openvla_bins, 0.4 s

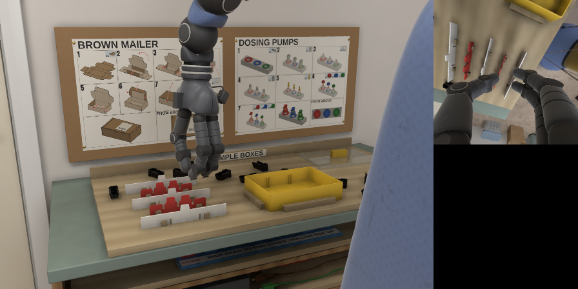R -50 44 824, -5 97 22, 61 20 -76, 26, tips 0 -25 177, 15 23 178, -15 23 178. Base. Camera 364, -1 -97 -25

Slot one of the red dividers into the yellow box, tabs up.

113 140 132 130 174 128 44 128 128 128 128 128 128 128 128 128 128 128 128
